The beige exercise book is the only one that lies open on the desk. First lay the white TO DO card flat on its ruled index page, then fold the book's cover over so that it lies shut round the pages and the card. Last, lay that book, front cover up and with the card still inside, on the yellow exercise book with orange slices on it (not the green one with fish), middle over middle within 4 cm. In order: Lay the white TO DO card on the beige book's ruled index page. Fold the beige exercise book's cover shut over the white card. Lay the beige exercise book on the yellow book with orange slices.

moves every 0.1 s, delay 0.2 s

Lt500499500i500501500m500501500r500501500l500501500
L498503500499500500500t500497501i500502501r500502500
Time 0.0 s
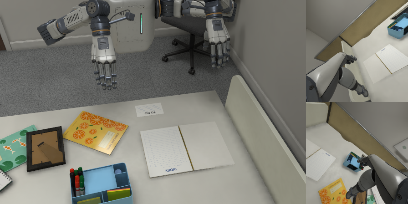C544 R466663452501600500519500402096t515488623i521606624m504606625r487607622l472604602e407649498 L557663482499600500480500598096t515512623i521394624m504394625r487393622l472396602e583653552

L494508499498501500500t500489503i500506502m500505500r500504500l500503502
L487516497496502500500t500495501i500504501m500501500r500505500
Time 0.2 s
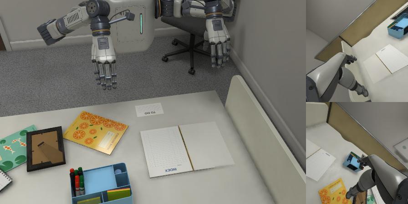C544 R466663452501600500519500402096t515488623i521606624m504606625r487607622l472604602e407649498 L557663481499600500480500598096t515511623i521395624m504394625r487394622l472397603e583653552

L480525496494503499500t500493501i500505501m500501500r500506500l500505503
L476530495493503499500t500499499i500501499m500505500r500505500l500502501
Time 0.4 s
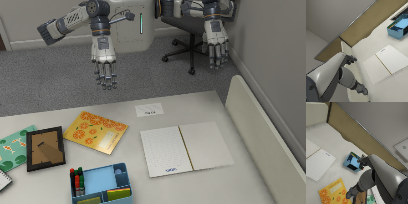C544 R466663452501600500519500402096t515488623i521606624m504606625r487607622l472604602e407649498 L555666481499600498481502598093t515506625i521398626m504397625r488397622l472397603e584654553

L474532495492503499500t500498499i500499498m500506500r500505500l500504502
L472534494492504500500t500498499i500503498m500511500r500505500l500504502
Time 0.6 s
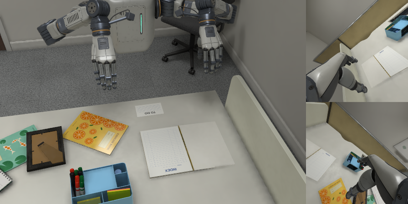C544 R466663452501600500519500402096t515488623i521606624m504606625r487607622l472604602e407649498 L551672480500600493484507598087t515503625i521404627m504397625r488400622l472400605e584656554

L472535495492504500500t500495500i500506498m500506500r500506500l500505502
L473534495491504500500t500495500i500509499m500506500r500505500l500504502
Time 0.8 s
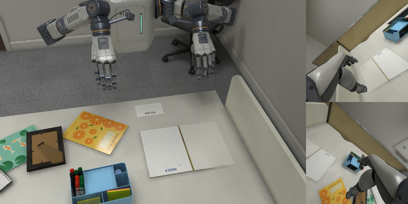C544 R466663452501600500519500402096t515488623i521606624m504606625r487607622l472604602e407649498 L545679479501599487486513598084t515502624i521404627m504402625r488403622l472403606e585659554

L473533494491504499500t500493500m500506500r500506500l500504502
L472534494492504499500i500506500m500511500r500505500l500509501
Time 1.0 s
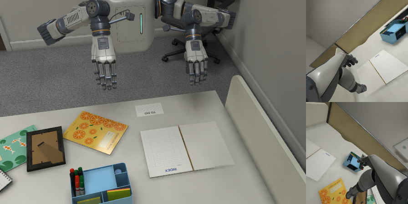C544 R466663452501600500519500402096t515488623i521606624m504606625r487607622l472604602e407649498 L539686477501598481489518598076t515499624i521409625m504407625r488407622l472406608e585663554

L473534494492504499500t500494500i500506500m500506500r500506500l501505501
L473534495492504500500t500489500i500506500m500506500r500511500l500507500e493520492
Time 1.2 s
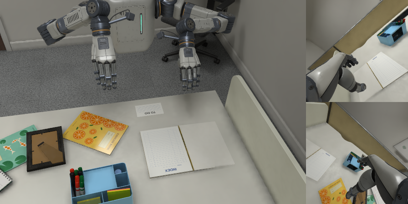C544 R466663452501600500519500402096t515488623i521606624m504606625r487607622l472604602e407649498 L533693476501597475492525596068t515495624i521414625m504411625r488411622l472408608e584667553

L473533495491504500500t500494500i500506500m500506500r500506500l500506500e490521491
L473533494491504499500t500489500i500505500m500511500r500510500l500510500
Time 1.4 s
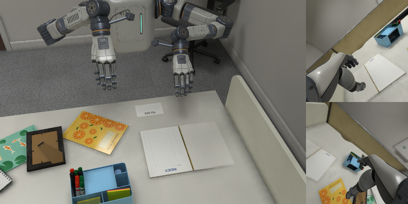C544 R466663452501600500519500402096t515488623i521606624m504606625r487607622l472604602e407649498 L527701474500595469495531595060t515492624i521417625m504416625r488414622l472414609e582672552

L474534494492503499500t500496500i500506500m500506500r500505500l500505500
L476535497491502499500t500491500m500505500r500505500l500505500
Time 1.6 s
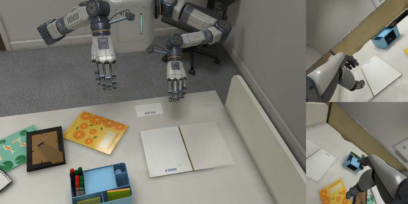C544 R466663452501600500519500402096t515488623i521606624m504606625r487607622l472604602e407649498 L521708473499593463498537593050t515486624i521421625m504420625r488420622l472419609e580676550

L477534502490501499500t500497500i500504500m500505500r500505500l500505500
L480535509489500499500t500497500i500504500r500505500
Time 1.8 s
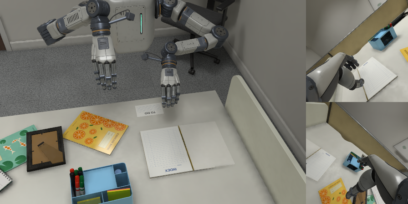C544 R466663452501600500519500402096t515488623i521606624m504606625r487607622l472604602e407649498 L515716472499591458500542591042t515482624i521425625m504425625r488425622l472423609e577682548

L483537515488498500500t500497500i500504500e485532509
L485536519488496500500t500496499i500501500
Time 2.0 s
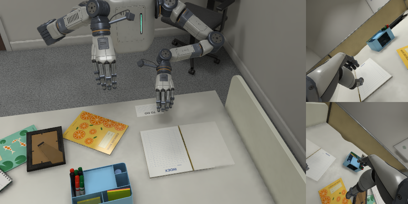C544 R466663452501600500519500402096t515488623i521606624m504606625r487607622l472604602e407649498 L510723473500587451501549587036t515478624i521427625m504429625r488428622l472427609e574689547

L486533520488496500500t500489498i500504499m500503499
L488527517490497500500t500497500i500501500m500501500
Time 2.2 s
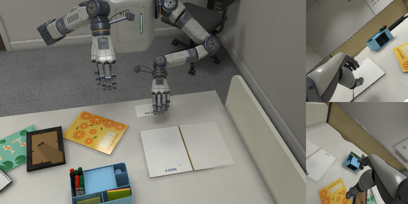C544 R466663452501600500519500402096t515488623i521606624m504606625r487607622l472604602e407649498 L507731476501583444499556583032t515477624i521429625m504430625r488430622l472428609e571696549

L492519512493498500500t500494499i500504500m500502500
L495510506496499499500t500505501i500499501m500499500
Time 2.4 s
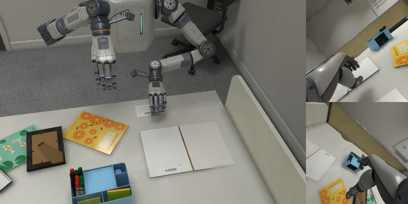C544 R466663452501600500519500402096t515488623i521606624m504606625r487607622l472604602e407649498 L504738481502578437497563578025t515471623i521431625m504432625r488430622l472428609e567703552

L498504502498499499500m500499500
hold
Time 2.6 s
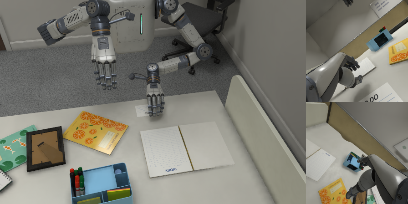C544 R466663452501600500519500402096t515488623i521606624m504606625r487607622l472604602e407649498 L502741483503575434496566575023t515470623i521432625m504432625r488430622l472428609e564707555

hold
hold
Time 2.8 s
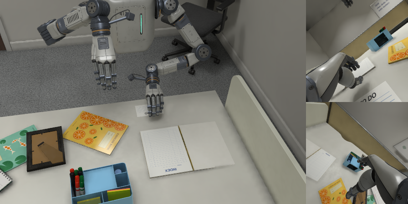C544 R466663452501600500519500402096t515488623i521606624m504606625r487607622l472604602e407649498 L502742483504574433496567574028t515474624i521431626m504431625r488430622l472428609e563708555

L500501500
L501504500
L500508500
L500511500
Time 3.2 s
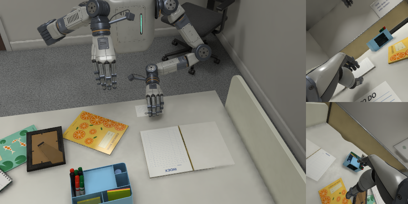C544 R466663452501600500519500402096t515488623i521606624m504606625r487607622l472604602e407649498 L502742483504574433496567574029t515475624i521430626m504431625r488430622l472428609e563708555

L500512500
L500511501e498500499
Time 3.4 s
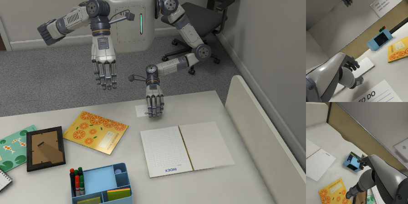C544 R466663452501600500519500402096t515488623i521606624m504606625r487607622l472604602e407649498 L502743483504574433496567574029t515475624i521430626m504431625r488430622l472428609e563709555

L500509501
L500506500
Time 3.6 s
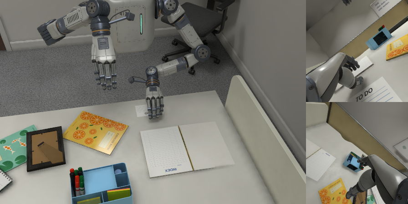C544 R466663452501600500519500402096t515488623i521606624m504606625r487607622l472604602e407649498 L502746483504574433496567574029t515475624i521430626m504431625r488430622l472428609e562710556

hold
Lt499505501
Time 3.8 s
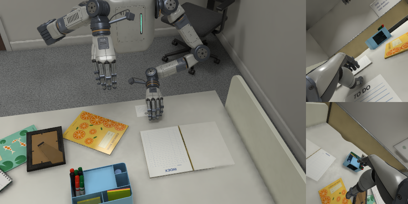C544 R466663452501600500519500402096t515488623i521606624m504606625r487607622l472604602e407649498 L502748483504574433496567574028t516474624i521430626m504431625r488430622l472428609e562709555

Lt499506501
Lt499507501
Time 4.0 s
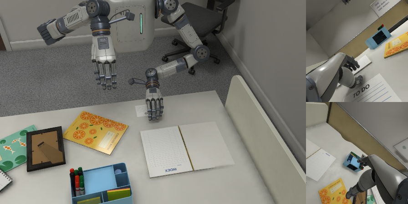C544 R466663452501600500519500402096t515488623i521606624m504606625r487607622l472604602e407649498 L502748483504574433496567574026t515471623i521430626m504431625r488430622l472428609e561710555

Lt499508502
L500502502t499509502
L500501505t499510502
L499501512
L497500519t500511501
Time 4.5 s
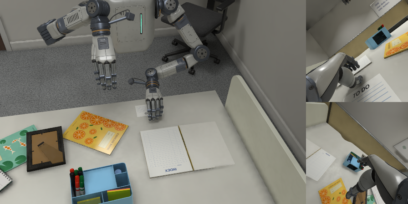C544 R466663452501600500519500402096t515488623i521606624m504606625r487607622l472604602e407649498 L502748483504574433496567574026t515472624i521430626m504431625r488430622l472428609e561710555

L496501523
L495502525t500510501
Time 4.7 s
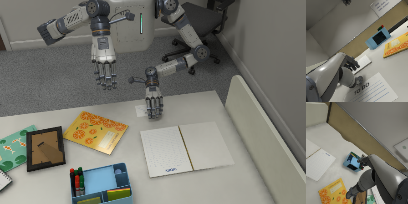C544 R466663452501600500519500402096t515488623i521606624m504606625r487607622l472604602e407649498 L502748486504574433496567574028t515473624i521430626m504431625r488430622l472428609e562710556

L495503526
L496503524e500503508
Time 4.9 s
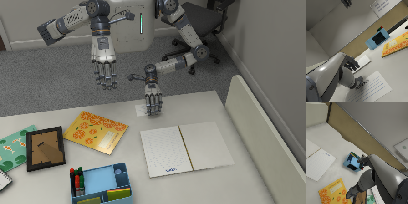C544 R466663452501600500519500402096t515488623i521606624m504606625r487607622l472604602e407649498 L501747491504574433496567574029t515475624i521430626m504431625r488430622l472428609e562711559

L497503519501500500500
L498503513
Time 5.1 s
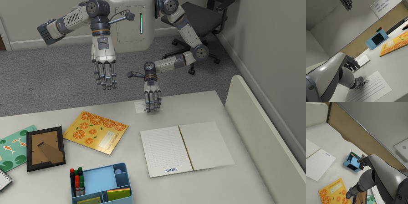C544 R466663452501600500519500402096t515488623i521606624m504606625r487607622l472604602e407649498 L500747496504574433496568574029t515475624i521430626m504431625r488430622l472428609e562712561

L498503508
hold
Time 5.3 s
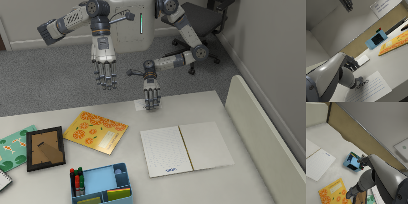C544 R466663452501600500519500402096t515488623i521606624m504606625r487607622l472604602e407649498 L499747500504574433496567574029t515475624i521430626m504431625r488430622l472428609e562712562

hold
hold
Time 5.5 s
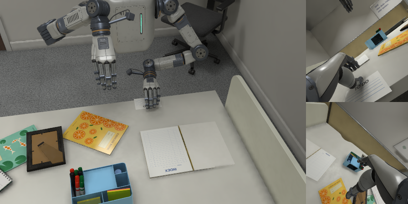C544 R466663452501600500519500402096t515488623i521606624m504606625r487607622l472604602e407649498 L499747501504574433496567574029t515475624i521430626m504431625r488430622l472428609e562712563

L500503503t500510501
L500503505
L499503508
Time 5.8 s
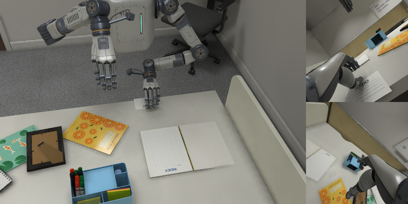C544 R466663452501600500519500402096t515488623i521606624m504606625r487607622l472604602e407649498 L499747501504574433496567574029t515475624i521430626m504431625r488430622l472428609e561712563

L499503509
L499503508t500510501
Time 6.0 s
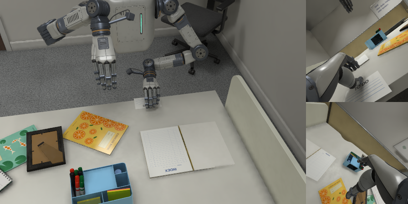C544 R466663452501600500519500402096t515488623i521606624m504606625r487607622l472604602e407649498 L498747502504574433496567574029t515475624i521430626m504431625r488430622l472428609e562713564

L499503506
L500503502
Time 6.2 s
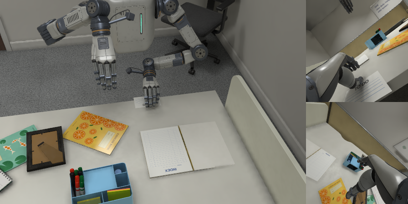C544 R466663452501600500519500402096t515488623i521606624m504606625r487607622l472604602e407649498 L498747504504574433496567574029t515475624i521430626m504431625r488430622l472428609e561713564

L501502497
L502499492
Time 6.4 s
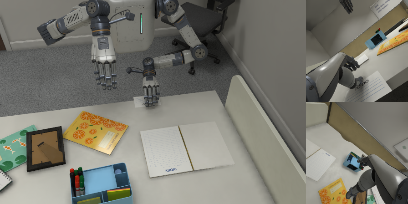C544 R466663452501600500519500402096t515488623i521606624m504606625r487607622l472604602e407649498 L498747504504574433496567574029t515475624i521430626m504431625r488430622l472428609e561713565

L502496491500500500500t501509501
L501492498498500500500
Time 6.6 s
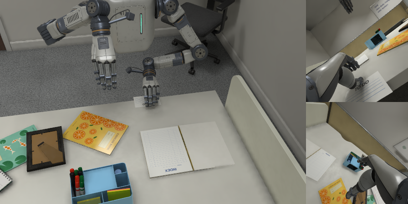C544 R466663452501600500519500402096t515488623i521606624m504606625r487607622l472604602e407649498 L498747504504574433496567574031t515477624i521430626m504431625r488430622l472428609e561713565

L500489508497500499500t500504500
L497490523495500499500t500495500e499503508
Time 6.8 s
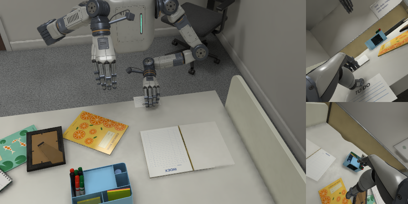C544 R466663452501600500519500402096t515488623i521606624m504606625r487607622l472604602e407649498 L498746502503574433496567574037t515482625i521430626m504431625r488430622l472428609e562713564

L494494535494500500500t500492499e496506514
L492498542494500500500t500492499e494508519
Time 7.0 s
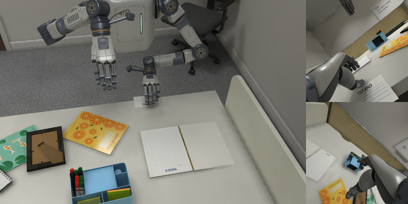C544 R466663452501600500519500402096t515488623i521606624m504606625r487607622l472604602e407649498 L498743505504572431496569572039t515484625i521430626m504431625r488430622l472428609e562712565

L492500544494500500500e492509520
L493505540493500499500
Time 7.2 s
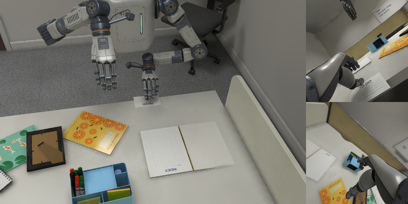C544 R466663452501600500519500402096t515488623i521606624m504606625r487607622l472604602e407649498 L497742513504569428496573569033t516479625i521430626m504431625r488430622l472428609e562714568

L494511535492500499500e488509522
L496518525490500500500e486509523
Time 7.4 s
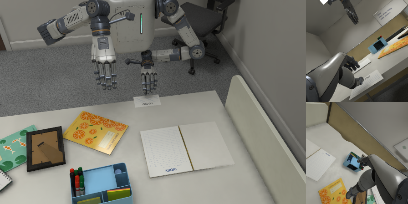C544 R466663452501600500519500402096t515488623i521606624m504606625r487607622l472604602e407649498 L495742522504565424497576565030t516476624i521430626m504431625r488430622l472428609e560716572

L498523515488500500500t499500500i500501500r500502500l500502500e485508518
L500522502488500499500t500496499i500503499m500501500e485508507
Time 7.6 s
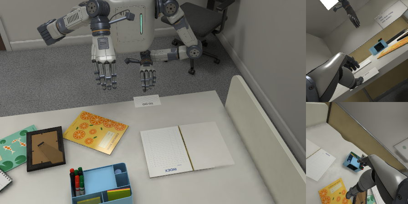C544 R466663452501600500519500402096t515488623i521606624m504606625r487607622l472604602e407649498 L494745529504560420497580560030t516476624i521430626m504431625r488430622l472428609e558718577

L502519491489500499500t500496500i500505500m500504500r500504500l500505500
L503512485492500499500i500505500m500505500r500504500
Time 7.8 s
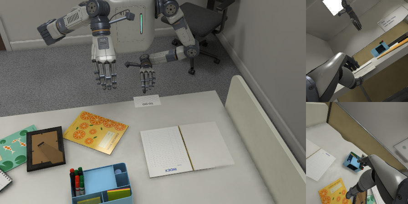C544 R466663452501600500519500402096t515488623i521606624m504606625r487607622l472604602e407649498 L494749532504552415497585552030t515476624i521431626m504431625r488431622l472429609e554719581

L504506484495500500500t500498500i500504500m500505500r500505500l500505500
L503502488t499497500i500503500m500504500
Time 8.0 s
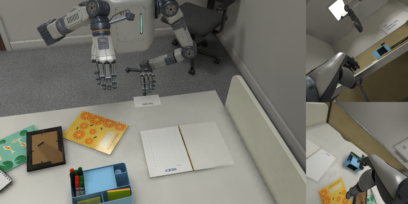C544 R466663452501600500519500402096t515488623i521606624m504606625r487607622l472604602e407649498 L494753529505545411498589545024t515473624i521434625m504433625r488433622l472432609e551721581

L501500492t499497500
Lt500497500
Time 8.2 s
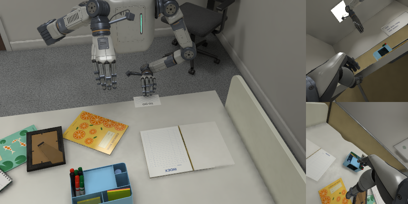C544 R466663452501600500519500402096t515488623i521606624m504606625r487607622l472604602e407649498 L495754525505542409498591542020t516472624i521437625m504437625r488436622l472434609e550721579

Lt501497499i500503499m500501499
Lt500499500i500501500m499500500
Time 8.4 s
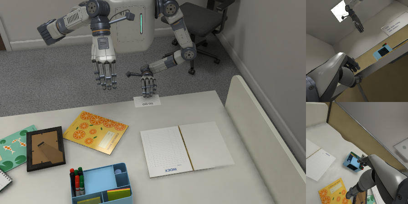C544 R466663452501600500519500402096t515488623i521606624m504606625r487607622l472604602e407649498 L495753524505542409498591542017t515470624i521438625m504438625r488437622l472435609e551721578

Lt500497500i500502500m500501500
Lt500498501i500503501m500503501r500505500l500505500
Lt500497500i500505500m500504500
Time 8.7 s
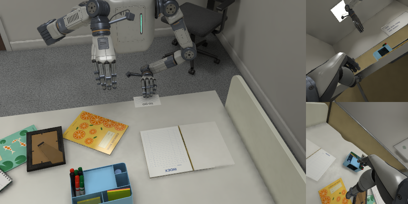C544 R466663452501600500519500402096t515488623i521606624m504606625r487607622l472604602e407649498 L495753524505542410498591542014t515468624i521439625m504439625r488437622l472435609e551721578

Lt500497500i500506500m500505500r500505500l500506500
Lt500496500i500506500m500505500r500505500l501506500
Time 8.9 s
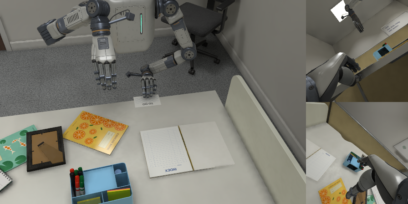C544 R466663452501600500519500402096t515488623i521606624m504606625r487607622l472604602e407649498 L495753524505542410498591542010t515466624i521441626m504440625r488440622l472438609e551721578

Li500506500m500505500r500505500l501506500
Lt500496500m500505500r500505500
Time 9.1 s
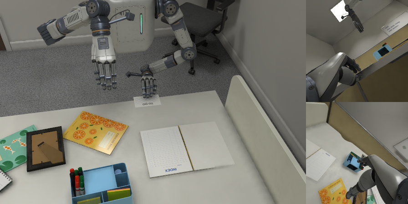C544 R466663452501600500519500402096t515488623i521606624m504606625r487607622l472604602e407649498 L495753524505542410498591542005t515464624i521445626m504443625r488443622l472442609e551721578

Lt500499500m500502500r500505500l500503500
Lt500495498i500505498m500501499r500506500l500505500
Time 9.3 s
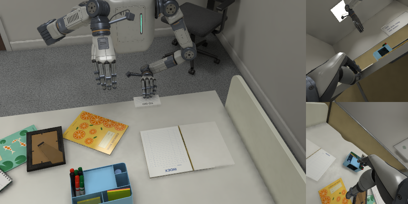C544 R466663452501600500519500402096t515488623i521606624m504606625r487607622l472604602e407649498 L495753524505542410498591542001t515463624i521447626m504446626r488446622l473446609e551721578

Lt501490496i500508497m500502498
Lt501486495i499509496m500503498r500503499
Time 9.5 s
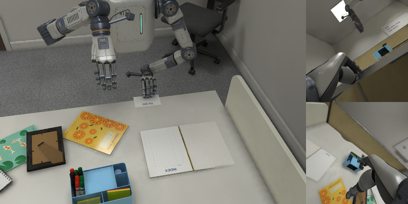C544 R466663452501600500519500402096t515488623i521606624m504606625r487607622l472604602e407649498 L495753524505542410498591542001t515463625i521447626m504447626r488449622l473447610e551721578

Lr501504498
L500497500i499509497
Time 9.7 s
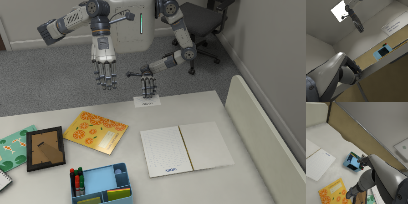C544 R466663452501600500519500402096t515488623i521606624m504606625r487607622l472604602e407649498 L495753524505542409498591542000t515461624i521448626m504448625r487450623l473451609e551721578

L501492499
L501484495
L502479490502500500500
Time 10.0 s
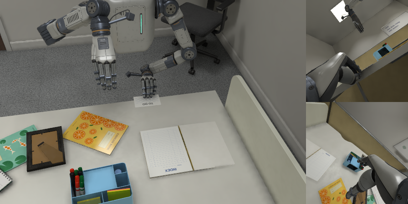C544 R466663452501600500519500402096t515488623i521606624m504606625r487607622l472604602e407649498 L495753524505542410498591542000t515461624i521448626m504448625r487450622l473451609e551721578

L505476479504500500500
L508475468506500500500
